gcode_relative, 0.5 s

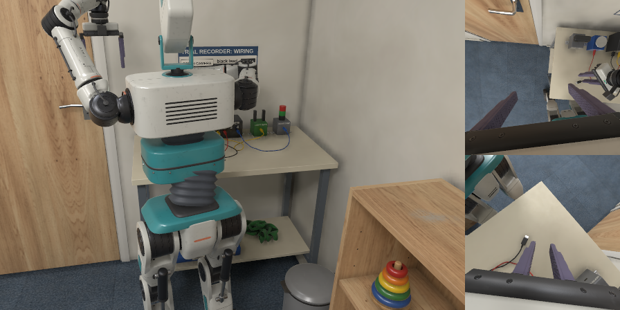R 424 -63 121, -15 27 -95, 87 49 0, 36. L 484 175 421, 0 0 -100, 0 -100 0, 128. Base. Camera -1088 358 701, 82 -40 -41, -43 -90 2

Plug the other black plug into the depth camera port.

T1 G91 G1 X-23.8 Y61.4 Z-42.1 A-2.3 B-1.1 C30.2 S35.8
